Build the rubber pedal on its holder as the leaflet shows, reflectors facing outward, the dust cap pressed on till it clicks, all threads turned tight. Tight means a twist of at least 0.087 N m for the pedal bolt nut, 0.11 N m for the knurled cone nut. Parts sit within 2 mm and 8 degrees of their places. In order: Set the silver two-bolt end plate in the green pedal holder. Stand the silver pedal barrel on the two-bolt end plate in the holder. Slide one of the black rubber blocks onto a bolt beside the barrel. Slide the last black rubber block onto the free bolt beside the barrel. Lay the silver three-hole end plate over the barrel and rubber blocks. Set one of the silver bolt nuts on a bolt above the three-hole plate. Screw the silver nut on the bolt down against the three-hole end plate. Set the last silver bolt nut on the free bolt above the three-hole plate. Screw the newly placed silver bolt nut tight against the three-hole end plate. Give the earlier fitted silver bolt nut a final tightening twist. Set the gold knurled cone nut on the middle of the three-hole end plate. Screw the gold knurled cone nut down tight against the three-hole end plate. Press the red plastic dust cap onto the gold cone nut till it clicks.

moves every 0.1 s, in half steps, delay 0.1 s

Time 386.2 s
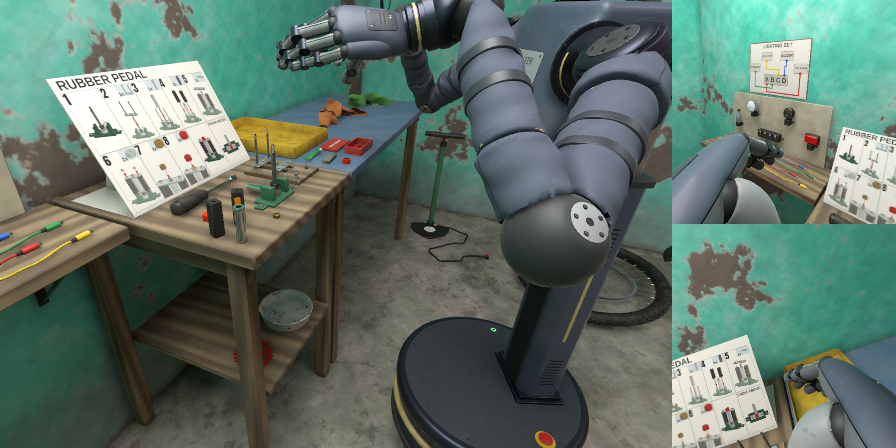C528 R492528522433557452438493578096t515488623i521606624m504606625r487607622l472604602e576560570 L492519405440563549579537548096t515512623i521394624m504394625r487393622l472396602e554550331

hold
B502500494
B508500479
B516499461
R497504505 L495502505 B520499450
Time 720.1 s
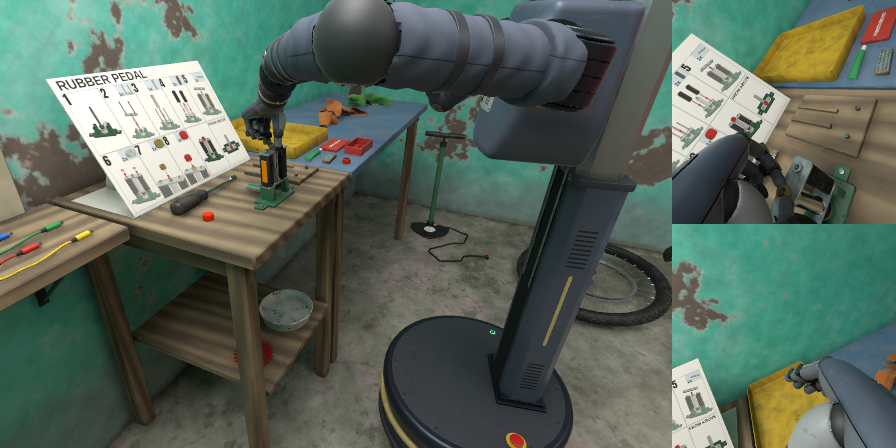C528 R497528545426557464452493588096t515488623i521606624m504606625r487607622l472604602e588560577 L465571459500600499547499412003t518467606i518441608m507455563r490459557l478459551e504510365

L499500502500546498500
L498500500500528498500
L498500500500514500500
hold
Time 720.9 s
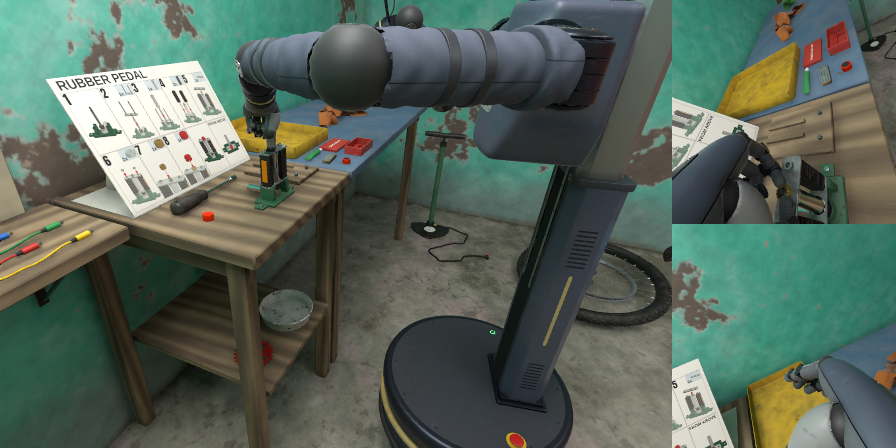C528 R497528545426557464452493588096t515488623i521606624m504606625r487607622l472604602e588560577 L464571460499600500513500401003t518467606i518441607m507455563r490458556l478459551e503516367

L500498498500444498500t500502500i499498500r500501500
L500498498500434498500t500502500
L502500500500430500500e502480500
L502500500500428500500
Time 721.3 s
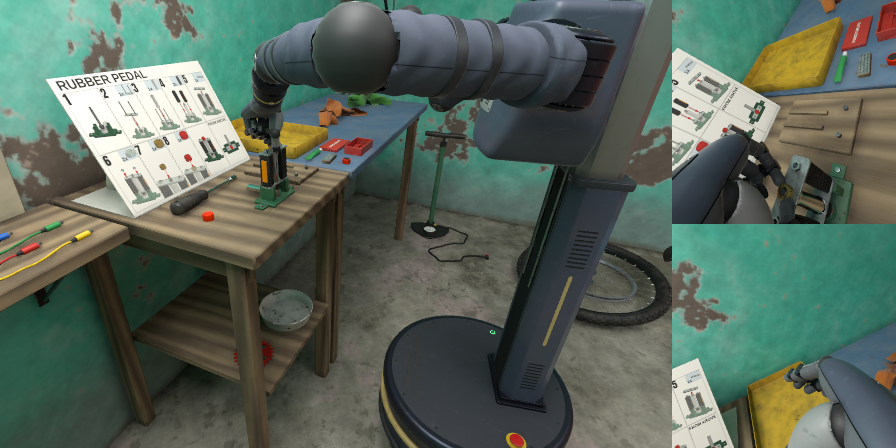C528 R497528545426557464452493588096t515488623i521606624m504606625r487607622l472604602e588560577 L464571459500600499547499412006t519469606i518439608m507455563r490458556l478459551e504510365

L502498500500422500500
L502498500500418500500
L502500500498412500500t500499500i500499500m500501504r500501502l500501502
L502500500498406500500t499499500m500500506r500502503l500501504
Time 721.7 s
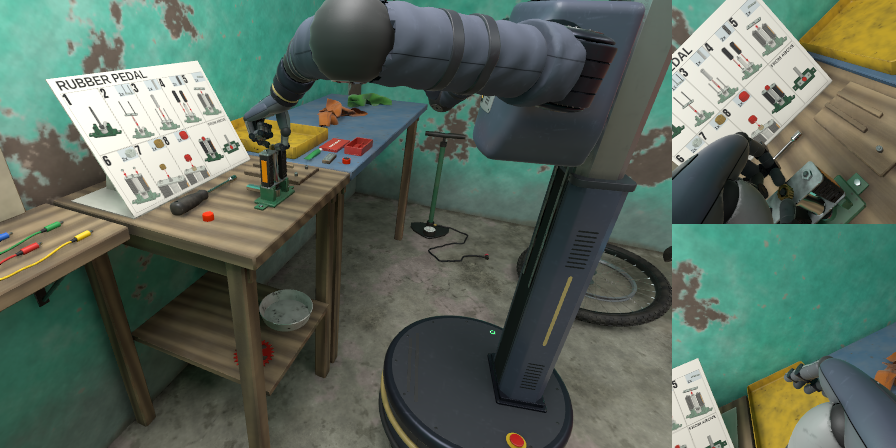C528 R497528545426557464452493588096t515488623i521606624m504606625r487607622l472604602e588560577 L465571459500600500588500453007t519469606i518439608m507455563r490458556l478459551e503509369

L502500500500404500500m500501505r500502503e481492581
L502502500498406500500r500500502l501501502
L502502500498414499500
L502502501498428499500r500500501l500500501
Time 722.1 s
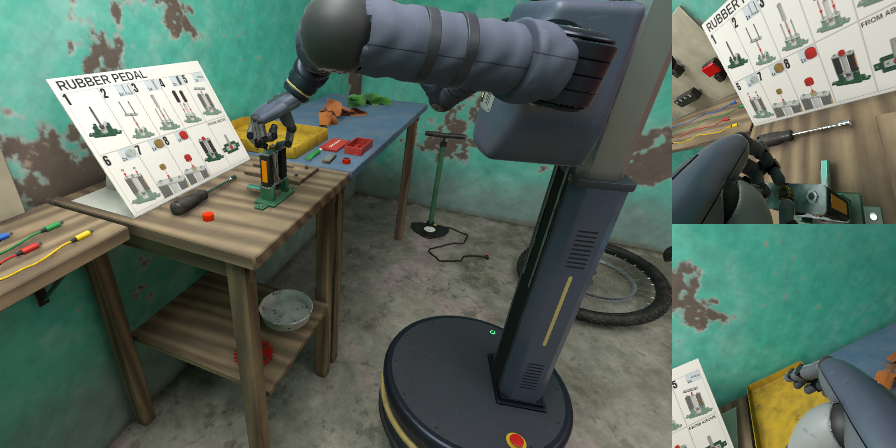C528 R497528545426557465452493588096t515488623i521606624m504606625r487607622l472604602e588560577 L465571459500600500598500522006t517469607i518438608m507457569r491460560l478460555e499508384

L502502500498450499500r500500501
L502502500498468499500t501499499r500500501
L502502500500484498500
hold
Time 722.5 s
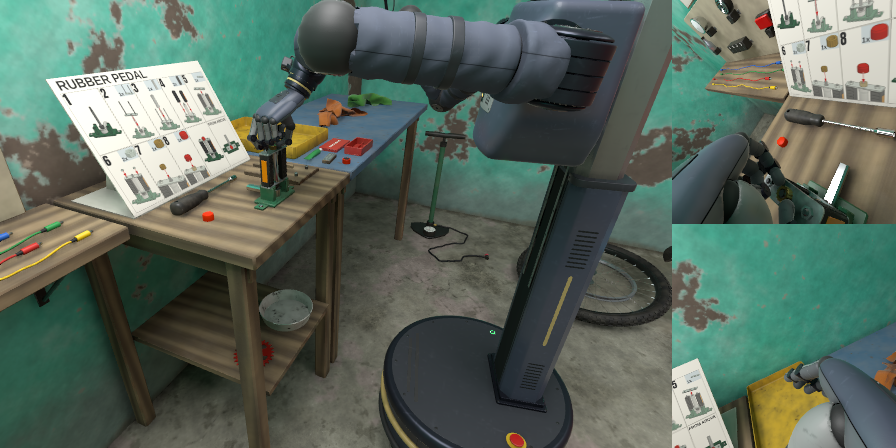C528 R497528545426557464452493588096t515488623i521606624m504606625r487607622l472604602e588560577 L465571459500600500581500558006t517469607i518438608m507457569r491460561l478460556e498510395

hold
Li500504500m499500505r499500505l501501503
L500500498500502500500
Li501505500
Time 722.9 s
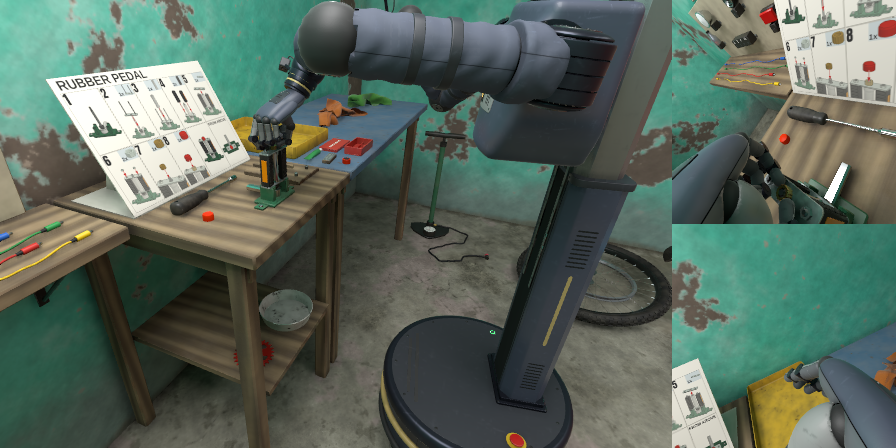C528 R497528545426557464452493588096t515488623i521606624m504606625r487607622l472604602e588560577 L465571459500600500580500560005t518469606i518440608m506457572r490460564l479461558e498511395

L500500500500502500500t500498499i500501499
L500500500t500495498i501502498m500499499r500500498l500500499
L500500500500502500500t500493497i501504497m500500497r500500497l500500497
L500500500500506500500i501505497l501500497e501492496
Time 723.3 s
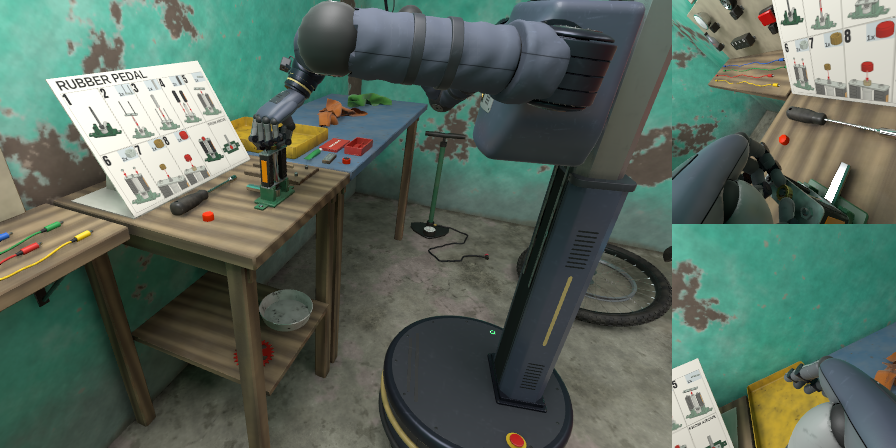C528 R497528545426557464452493588096t515488623i521606624m504606625r487607622l472604602e588560577 L466571459500600500581500559004t518468606i519440607m506456573r490460565l479461559e498511395

L500500498500514500500i500506498m500500497r500500497l501499497e501492487
L498498499500538500500m500500497r500500497
L498498499500566500500m500500497l500500498
L496500499502592500500m500500497r500499497l500500498e512492421
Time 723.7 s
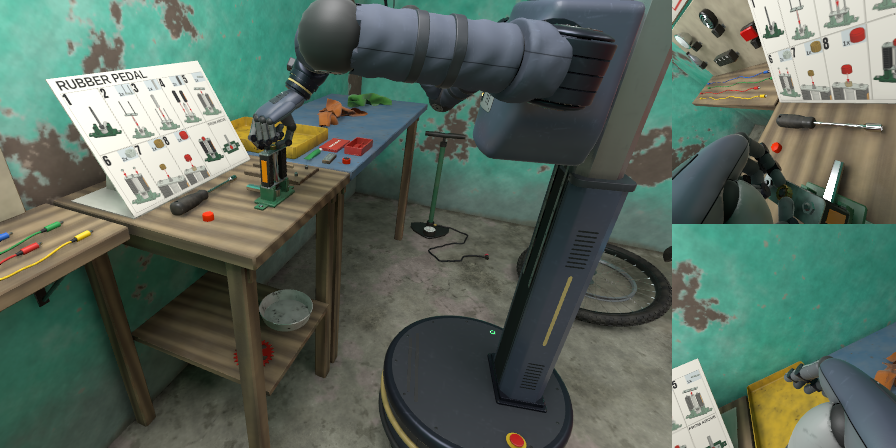C528 R497528545426557464452493588096t515488623i521606624m504606625r487607622l472604602e588560577 L465571459500600499592500540003t518467606i518441608m506457569r490460561l479460555e498509391

L496500499501608498500
L496500501500612500500t500494497m500500497r500499497l500499498e523500408
L496500501500608500500e523494426
L499500502502596500500i501505497m500500497r500499498l500499498e520494446
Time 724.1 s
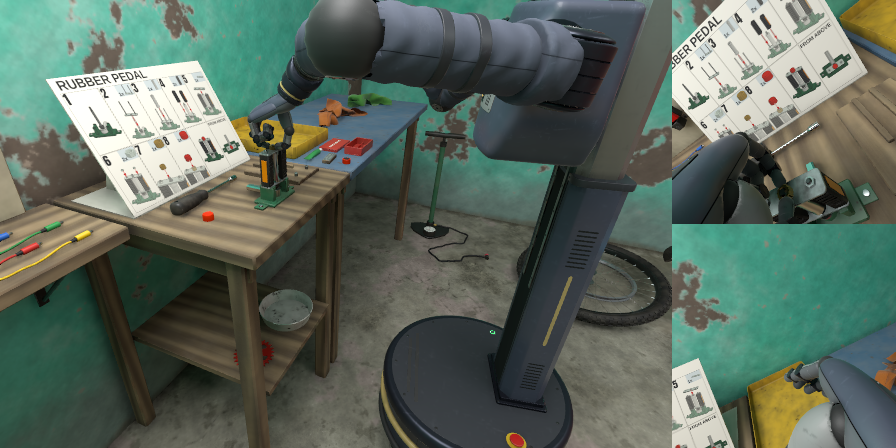C528 R497528544426557464452493588096t515488623i521606624m504606625r487607622l472604602e588560577 L465571459500600499593499462003t518467606i518441608m506457565r490459558l478460553e502508373

L499500502502580500500
L500500502502572500500m500499499r500499499l500499499
L500498502502570500500
L500498502502570500500
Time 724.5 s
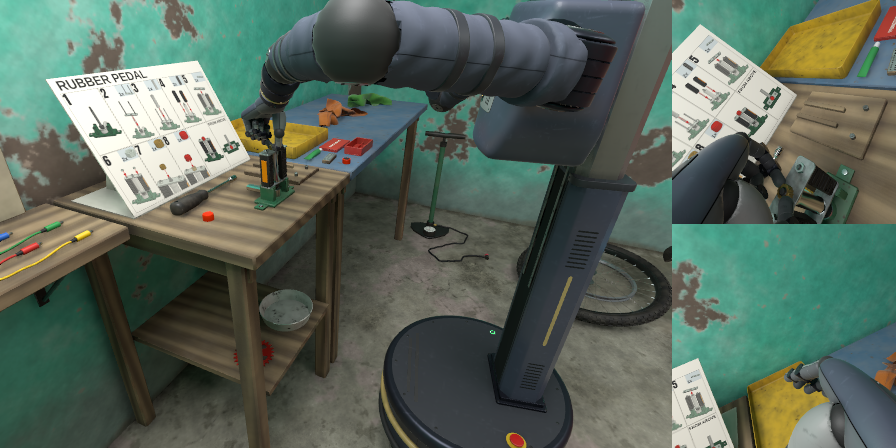C528 R497528545426557464452493588096t515488623i521606624m504606625r487607622l472604602e588560577 L464571459500600499548499412003t518466606i518441608m506456563r490458556l478458551e504510365

L501498504502564500500t500495498m500499499r500499499
L500498502500548500500
L500498502500530500500
hold
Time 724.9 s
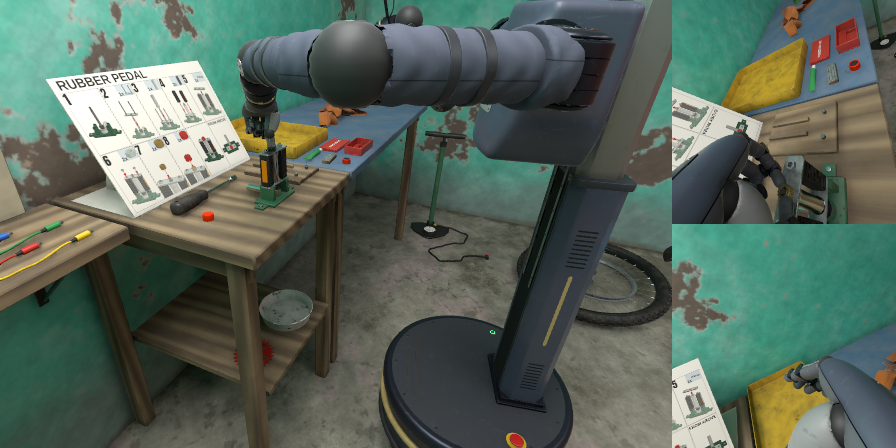C528 R497528545426557464452493588096t515488623i521606624m504606625r487607622l472604602e588560577 L464571460500600500515500401003t518466606i518441608m506455562r490457556l478458551e503515366

hold
hold
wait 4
L502498500500496500500t500496498i501504498
L502498500500488502500t500499500i500501500
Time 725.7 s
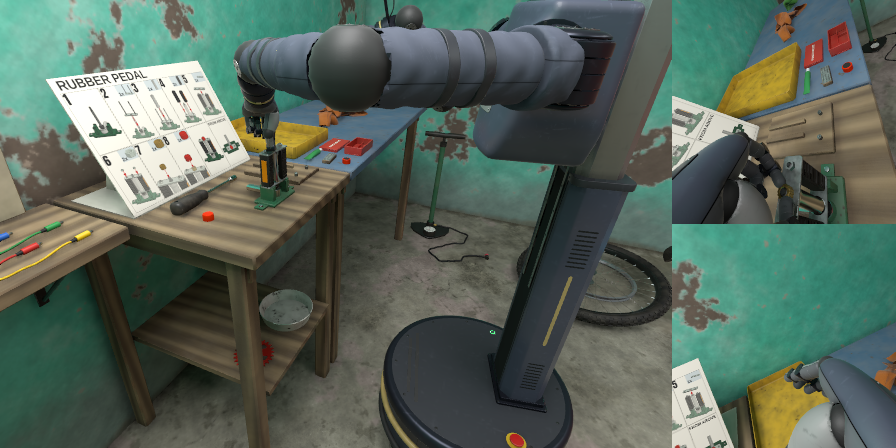C528 R497528545426557464452493588096t515488623i521606624m504606625r487607622l472604602e588560577 L464571460500600500513500401003t518467606i518441608m506455562r490457556l478458551e503516367

L502498500500468502500t500501500i500499500
L502498500502448500500t500502500i500498500
L501498498502438501500
L501498498502434501500e504500491
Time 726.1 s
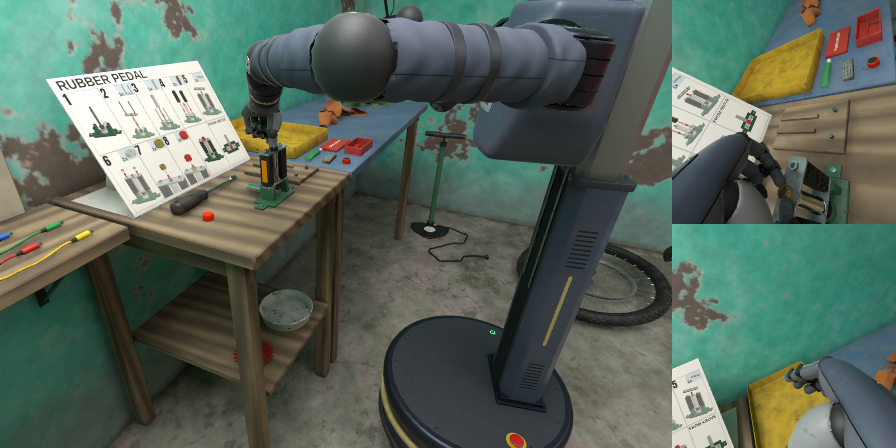C528 R497528545426557464452493588096t515488623i521606624m504606625r487607622l472604602e588560577 L464571460500600500535501406006t518468607i518439608m506455562r490457556l478458551e504513365

L502498500502430501500
L500500498502424501500e493510514
L500498498501418504500
L502500500501412504500i500499500m500501504r500502502l500501501
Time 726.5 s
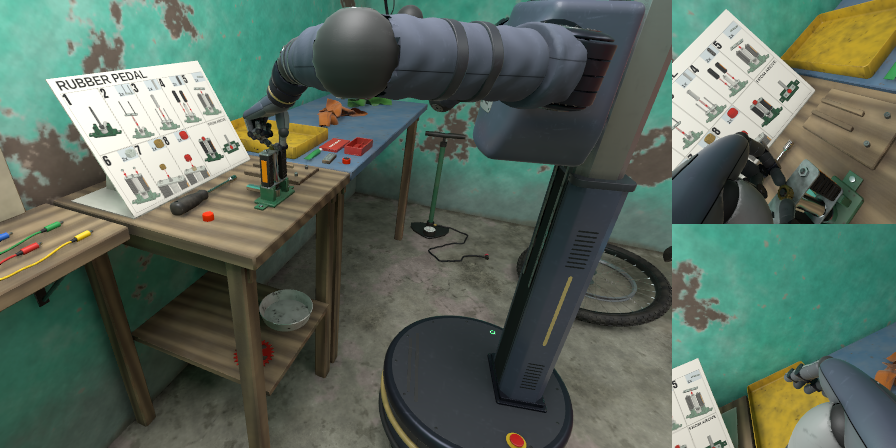C528 R497528545426557464452493588096t515488623i521606624m504606625r487607622l472604602e588560577 L465571459498600502578503437007t518469606i518439608m506455562r490457556l478458551e504513365

L502502501501410504500m500501506r500502506l501502505e477498567
L502502500500416502500t499500500m500500506
L502502500499428502500m500501505
L504504499496448501500r500500502l500500502
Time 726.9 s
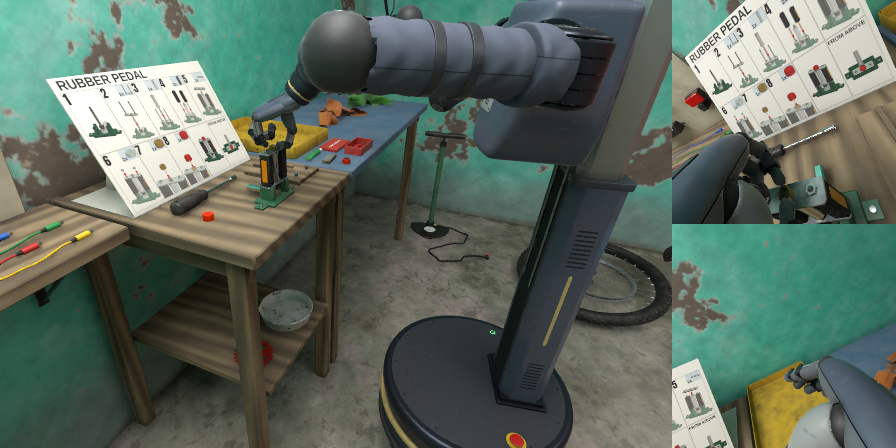C528 R497528545426557464452493588096t515488623i521606624m504606625r487607622l472604602e588560577 L465570459494600501600506504007t518469606i518438608m506456569r490459561l479460555e499514381

L502502500498466500500r500500502
L502502500498484500500m500500501
Lm500500502r500500502l500500501
Ll500500501
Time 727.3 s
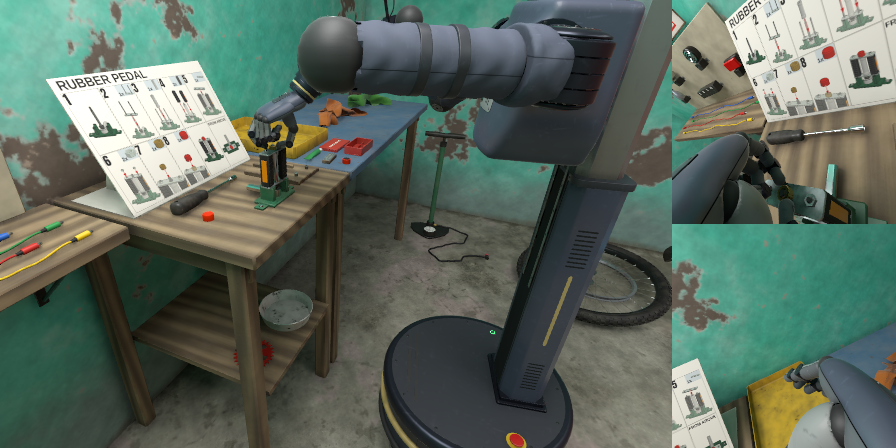C528 R497528545426557464452493588096t515488623i521606624m504606625r487607622l472604602e588560577 L465571459493600498596507525006t517469606i518438608m506457571r490459563l478460557e498515386

Lm500500502r500500502l500500501
Ll500500501
hold
Lt500495500i500505500m500499501r500500501l501501502
hold
Lt500497500i500505500
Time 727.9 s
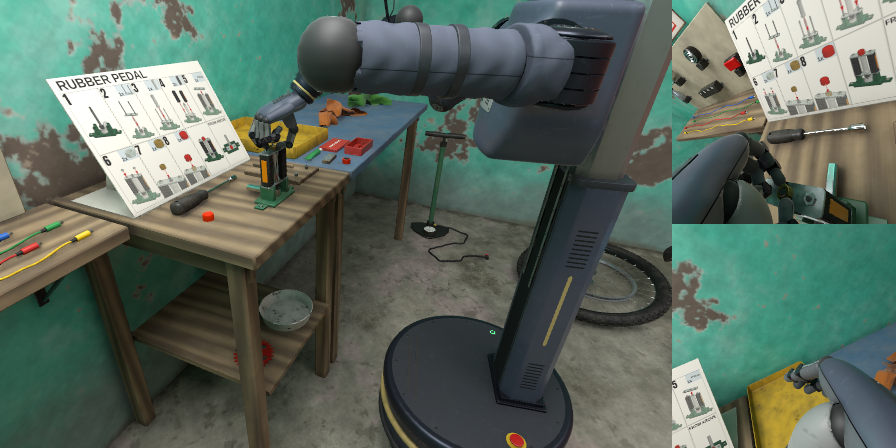C528 R497528545426557464452493588096t515488623i521606624m504606625r487607622l472604602e588560577 L465571459493600498597507525003t517467607i518440608m506457574r490459566l479461559e498515386

Lt501497498i501505497m500500499r500500499l500500499
Lt501490494i502510493m500500497r500500497l500500497
Lt502485491i503515490m500500497l501500497
Lm500500497r500500497l501499497
L498500500502504500500t502484491i503516491m500500497r500500497l501499497
L499500502502510500500m500500497
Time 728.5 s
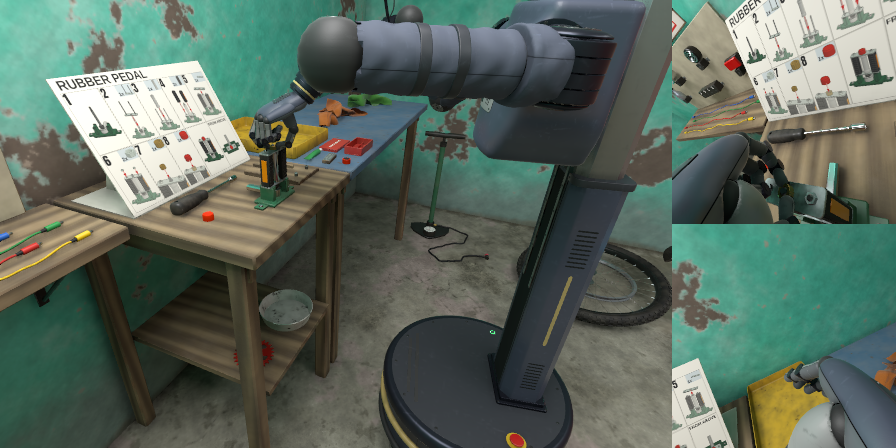C528 R497528545426557464452493588096t515488623i521606624m504606625r487607622l472604602e588560577 L465571458493600498597507525002t518466606i520441608m506456570r490460562l479461556e498515386

L498500500500518500500m500500497r500500497l500500498e503490487
L498500500500524500500
L498500500500526500500m500500497r499500497l500500498
L498500500500526500500
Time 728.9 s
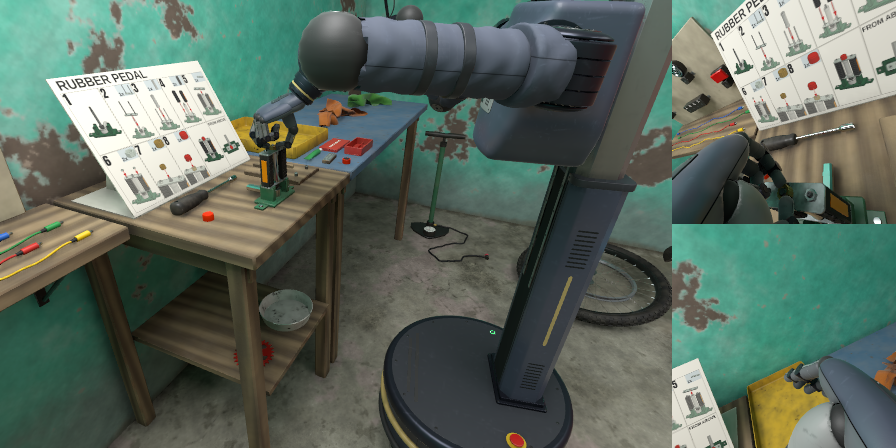C528 R497528545426557464452493588096t515488623i521606624m504606625r487607622l472604602e588560577 L465571459493600499599507511002t518466607i518441608m506456567r491460559l479460553e499514382

L498500500500524500500m500500497r500499498l500499498
L498500500500518500500
hold
Lm500499499r499499499l500499499
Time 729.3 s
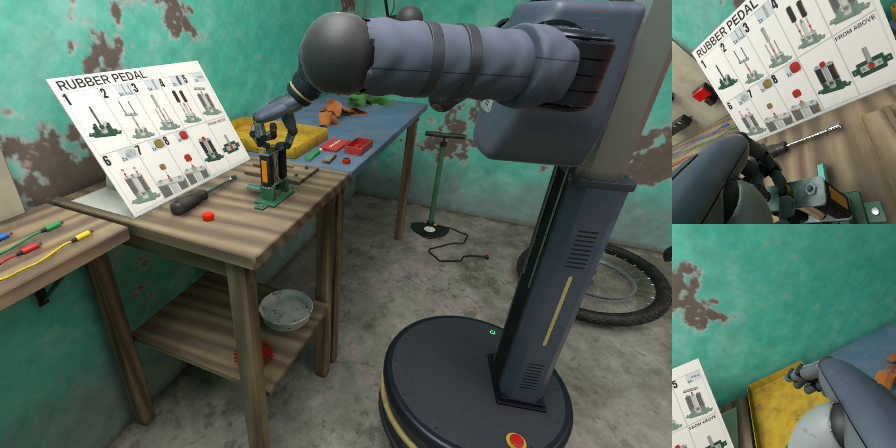C528 R497528545426557464452493588096t515488623i521606624m504606625r487607622l472604602e588560577 L465571459493600500600507495002t519466607i518441608m506456563r490459557l479459551e500514377

hold
hold
L498500500500512500500r500498499
L498500500500524500500
L498500500500528500500
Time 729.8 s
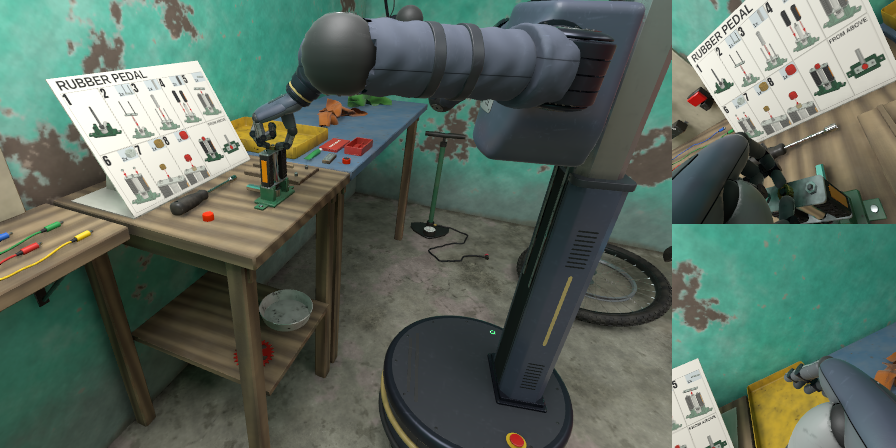C528 R497528545426557464452493588096t515488623i521606624m504606625r487607622l472604602e588560577 L465571459494600501599506489003t519466607i518441608m506455563r490457556l478458551e500514376

L499500502500530500500
L499500502500528502500e507496480
L499500502500524502500
L499500502500514500500
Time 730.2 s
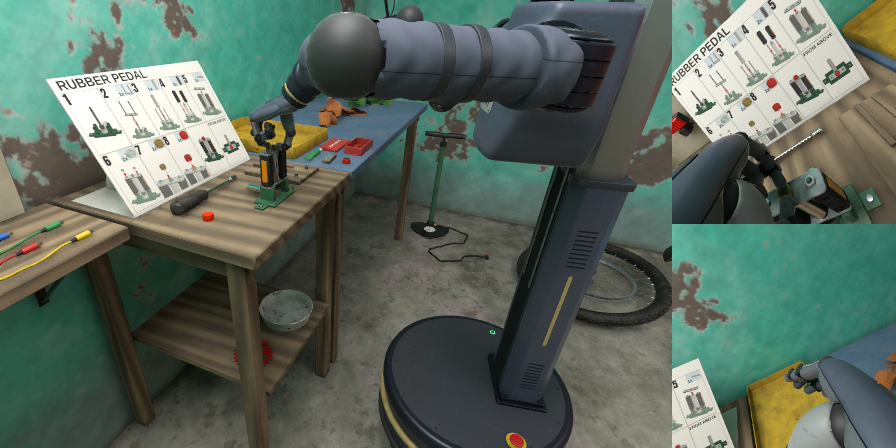C528 R497528544426557464452493588096t515488623i521606624m504606625r487607622l472604602e588560577 L465571459493600502595507468003t520466607i518441608m506455563r490457556l478458550e502514370

hold
Lt498484491i503515490
hold
L499500502502502500500
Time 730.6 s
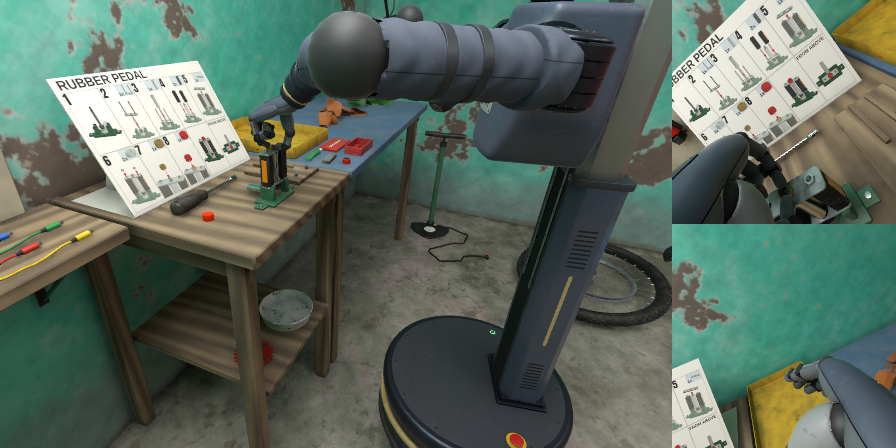C528 R497528545426557464452493588096t515488623i521606624m504606625r487607622l472604602e588560577 L465571459494600502593507465003t519466607i519441609m506455563r490457556l478458550e503513369

L499500502500512500500
L499500502500522500500
L499500502500528500500
L499500502500530500500
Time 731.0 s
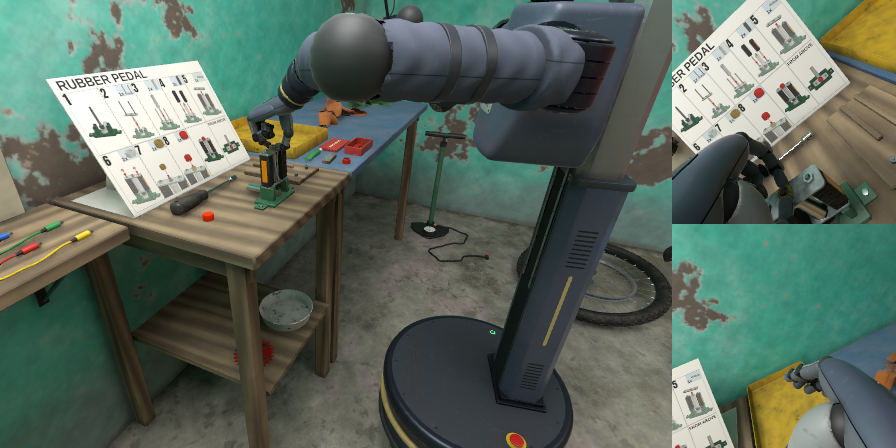C528 R497528545426557464452493588096t515488623i521606624m504606625r487607622l472604602e588560577 L464571459494600503589507454003t518466607i520441608m506455563r490457556l478458550e503514367

L499500502500528500500
L499500502500524500500e504494491
L500500502500514500500
hold
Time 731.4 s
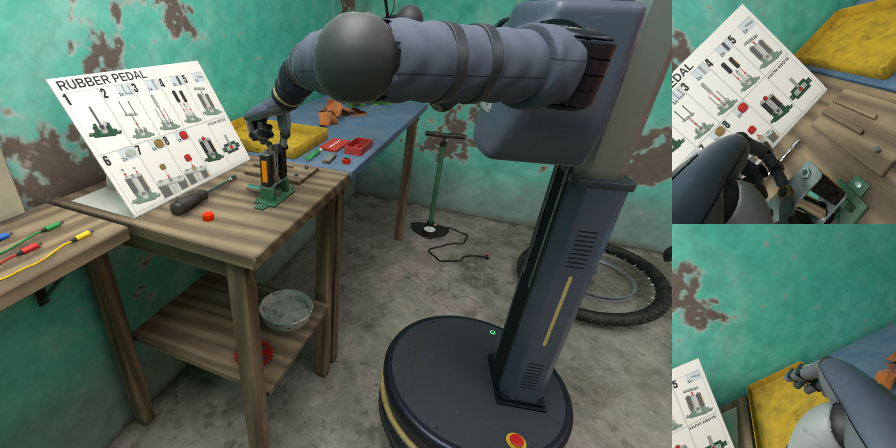C528 R497528545426557464452493588096t515488623i521606624m504606625r487607622l472604602e588560577 L464571459495600504578507438003t519466607i520441608m506455563r490457556l478458550e505513364

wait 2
Lt500487493i501512493
Lt500496498i500504498
Lt500501500i500499500
Lt500503501i499498500
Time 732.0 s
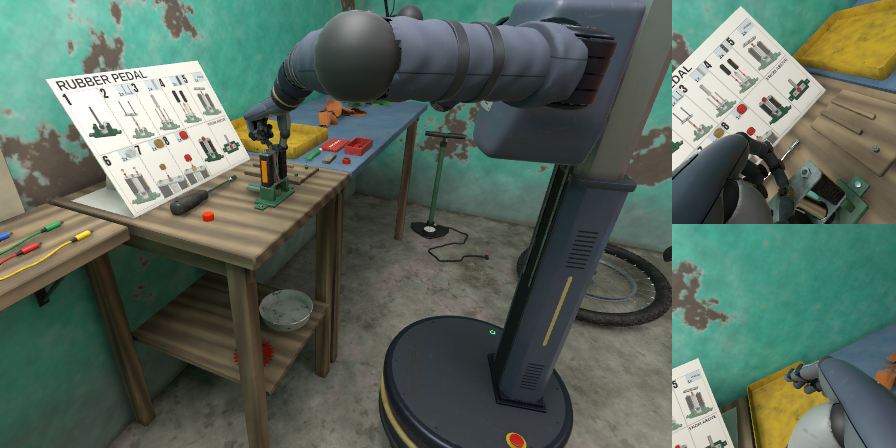C528 R497528545426557464452493588096t515488623i521606624m504606625r487607622l472604602e589559577 L464571459495600504578507438003t519467607i520441609m506455563r490457556l478458550e505513364

Lt500503500i500497500
L500500500t500504500i500496500
Lt499508498i499490499m500501505r500502504l501502502
Lt499506499i498492499m500501506r500501503l500502505
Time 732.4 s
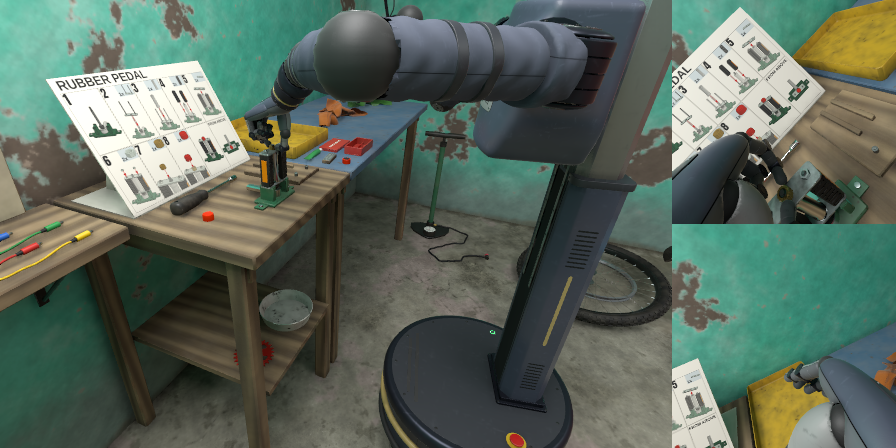C528 R497528545426557464452493588096t515488623i521606624m504606625r487607622l472604602e589559577 L464571459495600504578507438010t519471607i520437609m506455563r490457556l478458551e505513364

Lt499504500i498495499m500500506r500502506l500501504
Lt499501501i498499500m500500506r500501504l500501505
L500496500m500500505r500500504
L500480500r500500502l501500504
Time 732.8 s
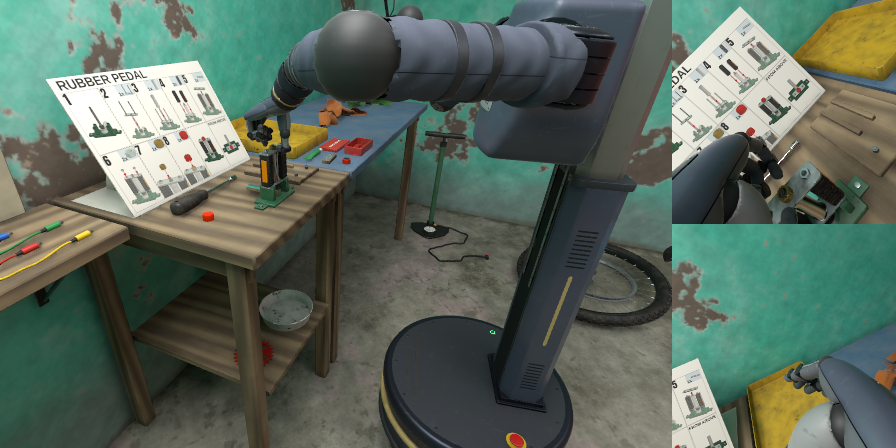C528 R497528545426557464452493588096t515488623i521606624m504606625r487607622l472604602e589559577 L464571459495600504578507438018t517476607i517430608m506456572r490459562l478461557e505513364

L497464495500502500500m500500502r500500502l501500502
L476472477500506498500r500500502
L450492457500510498500r500500502
L434526442497512497500r500501501
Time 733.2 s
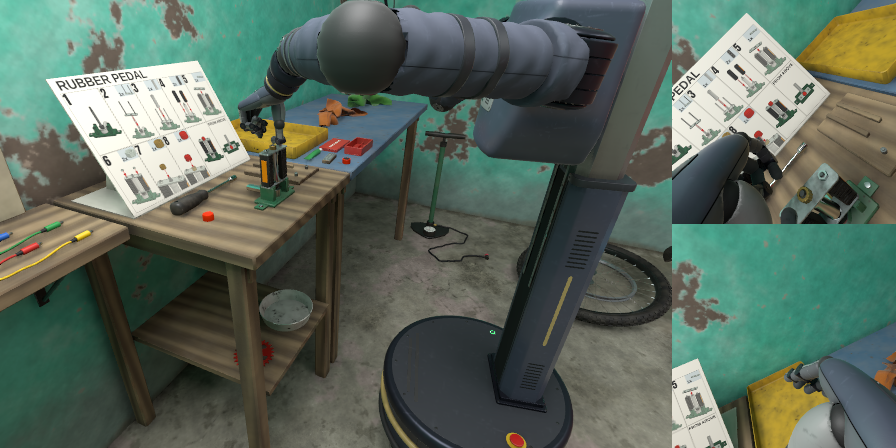C528 R497528545426557464452493588096t515488623i521606624m504606625r487607622l472604602e589559577 L461566456495600504576506435018t517476607i517430608m506456574r490459565l479461559e506511362

L429552437497512497500r500501501
L429566437497512497500
L432568438497514497500e500530498
L437570443498514499500
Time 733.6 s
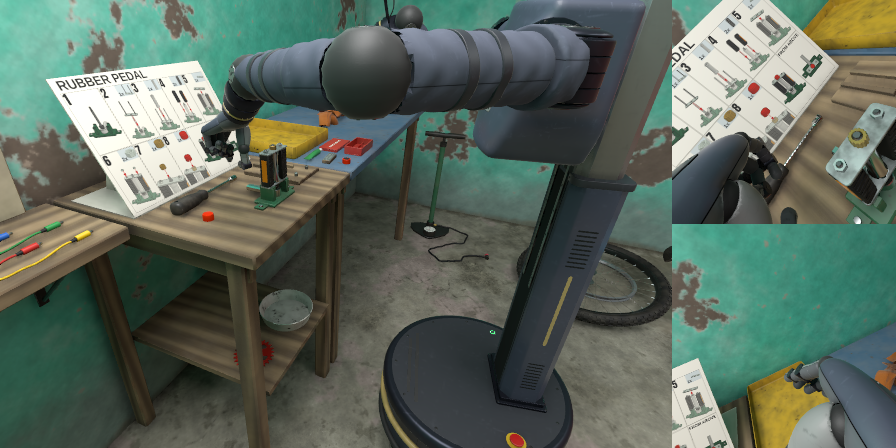C528 R497528545426557464452493588096t515488623i521606624m504606625r487607622l472604602e589559577 L445577442499600502569502428018t517476607i517430608m506456574r490460566l479461559e507516358

L442568448498512500500
L453554458498508500500
L468536471498506500500
L487518487
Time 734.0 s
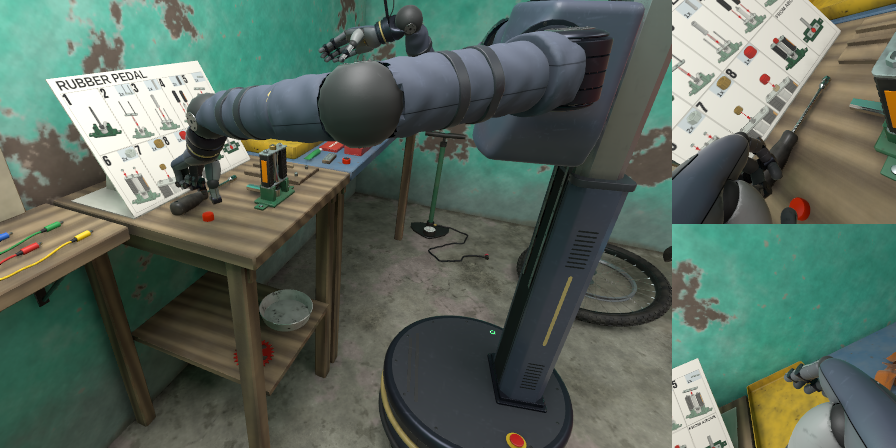C528 R497528545426557465452493588096t515488623i521606624m504606625r487607622l472604602e588560577 L434590432500600501564500423018t517476607i517430608m506456574r490460566l479461559e506525360

L497504497
L500498500
hold
L500502500
L501514498
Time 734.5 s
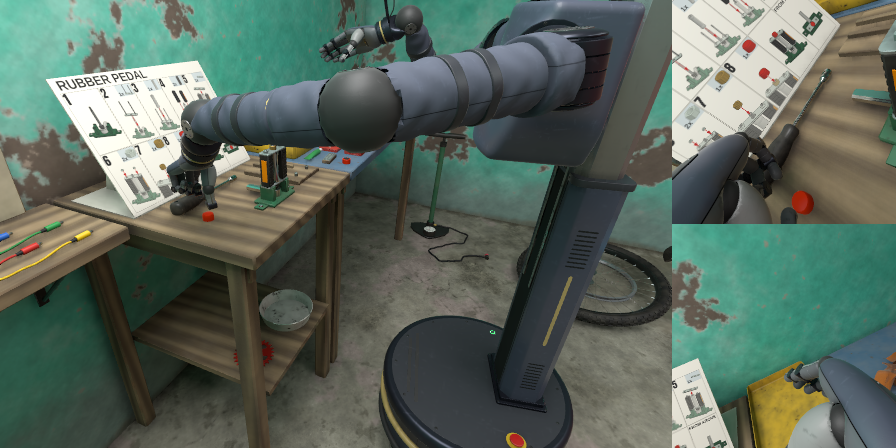C528 R497528545426557464452493588096t515488623i521606624m504606625r487607622l472604602e588560577 L433592431500600500563500422018t517476607i517430608m506456574r490460566l479461559e506527361

L503528497
L504532499
L502528500
L500522500498500500500
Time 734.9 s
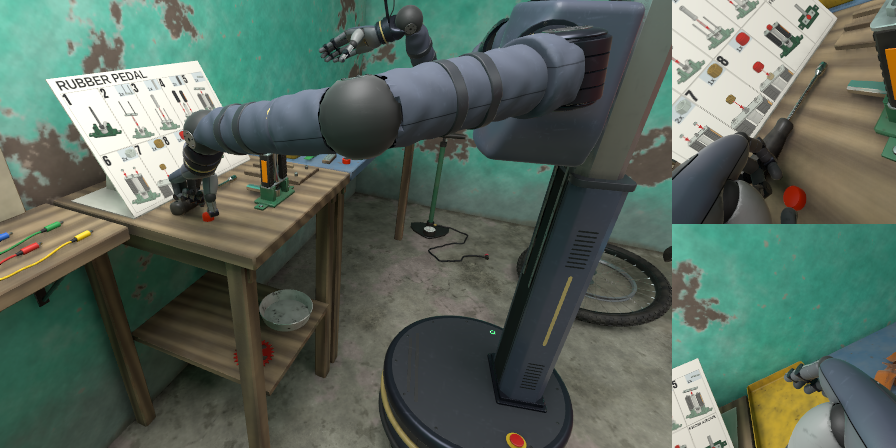C528 R497528545426557464452493588096t515488623i521606624m504606625r487607622l472604602e588560577 L433597430500600500563500422018t517476607i517430608m506456574r490460566l479461559e506529361

L500516500
L502510500
hold
L500500500
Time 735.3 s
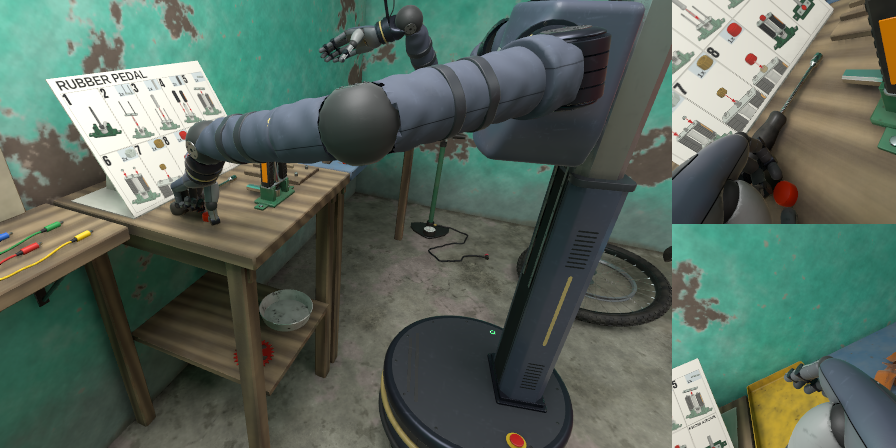C528 R497528545426557464452493588096t515488623i521606624m504606625r487607622l472604602e588560577 L433600430500600499563500422018t517476607i517430608m506456574r490460566l479461559e506531362

hold
Lt500496500i500504500
Lt500495500i500505500
Li501505500
Li501505500
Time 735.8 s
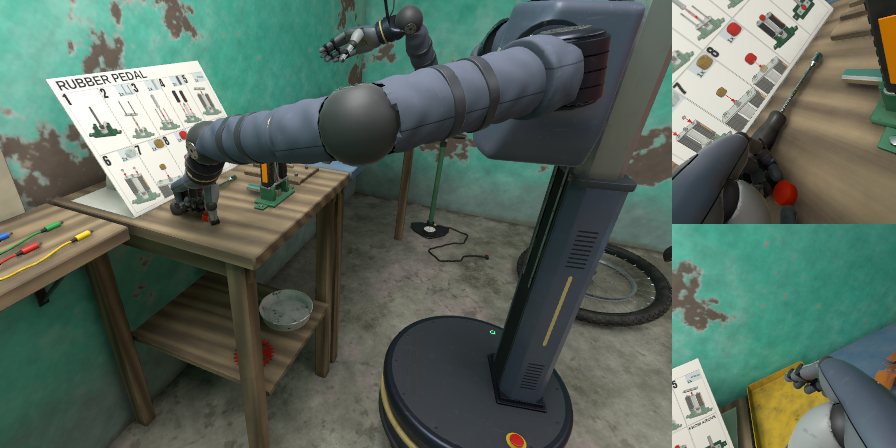C528 R497528545426557464452493588096t515488623i521606624m504606625r487607622l472604602e588560577 L433600430500600499563500422013t517474607i517433608m506456574r490460566l479461559e506531362

Lt501498500i501505500
Lt500502499i500501499
Lt500496497i500505497m500500498r500500498l500500499
Lt501489495i502510494m500500497r500500497l500500498
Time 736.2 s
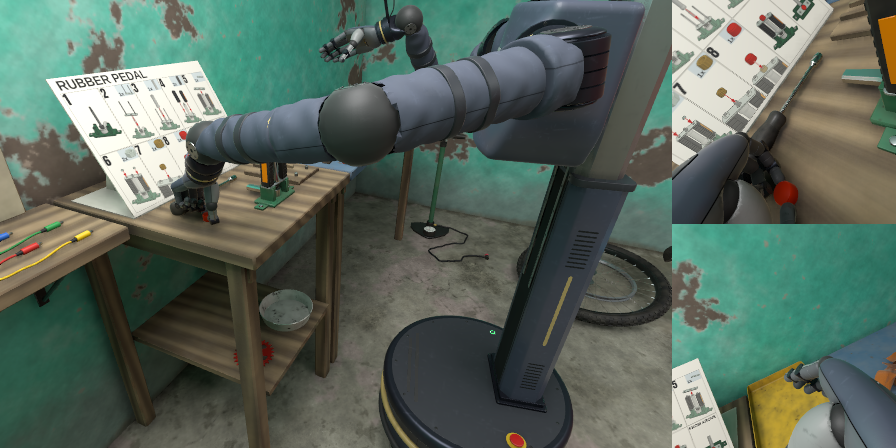C528 R497528545426557464452493588096t515488623i521606624m504606625r487607622l472604602e588560577 L433600430500600499563500422011t517472607i518437608m506456574r490460566l479461559e506531362

Lt501486494i502513493m500500497r500500497l501500497
Lm500500497r500500497
Lt501485494i503515493m500500497r500500497l501499497
Li503516492m500500497r500500497
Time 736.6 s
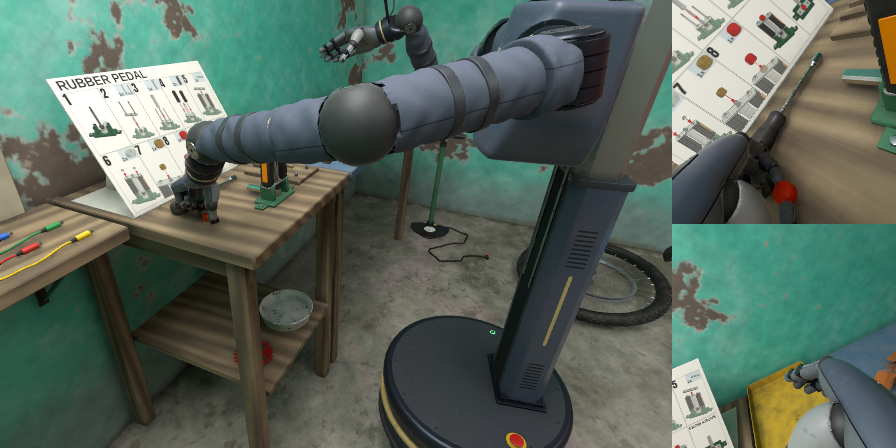C528 R497528545426557464452493588096t515488623i521606624m504606625r487607622l472604602e588560577 L433600430500600499563500422008t518470606i518437608m506456570r490460562l479461556e506531362

Lm500500497r500500497l500500498
L500496500m500500497r500499497l500500498
L500480500
L500460500t501485492m500500497r500499498l500499498e499474494
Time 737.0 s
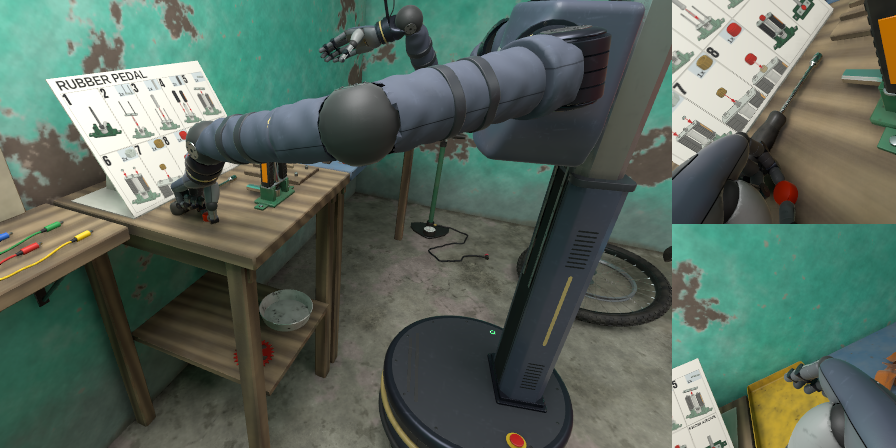C528 R497528545426557464452493588096t515488623i521606624m504606625r487607622l472604602e588560577 L433600430500600499563500422008t517470607i518438608m506456567r490460559l479461553e506531362

L502442501e498464492
L508426506500498500500
L521424518500494498500m500499499r499499499l500499499
L534426531500490500500
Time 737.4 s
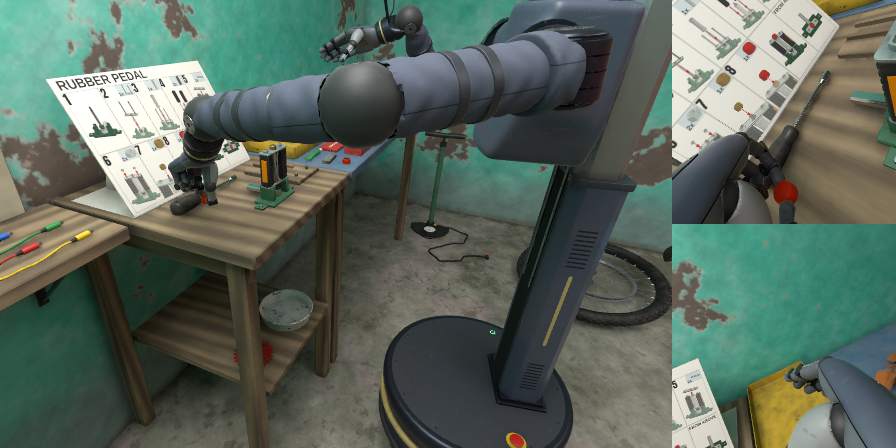C528 R497528545426557464452493588096t515488623i521606624m504606625r487607622l472604602e588560577 L434588431500600499563500423008t517470607i518437608m506456564r491459557l479460552e507524360

L545436541500488500500
L553442549500484498500r500499499l500499500
L558446554500482498500e499454506
L561450557500484500500
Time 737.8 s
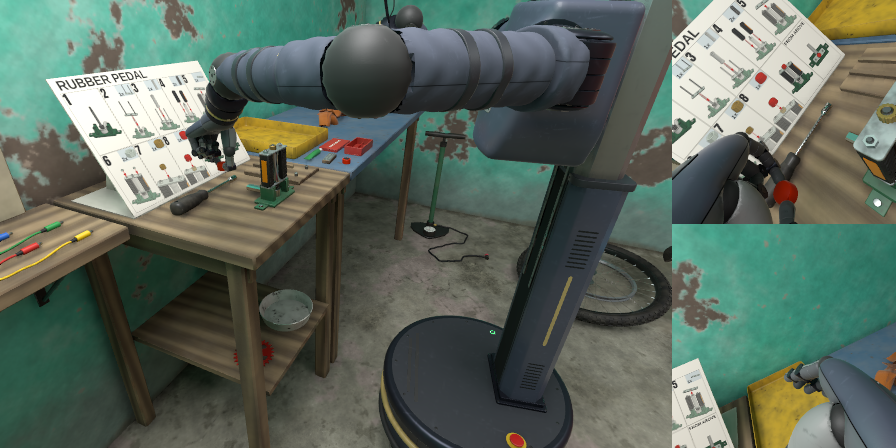C528 R497528545426557464452493588096t515488623i521606624m504606625r487607622l472604602e588560577 L443573439500600499570500429009t517470607i518437608m506455563r490458556l478458551e507515358

L561454557500482500500
L564460559500482498500
L561474557500482498500
L554490551500484500500
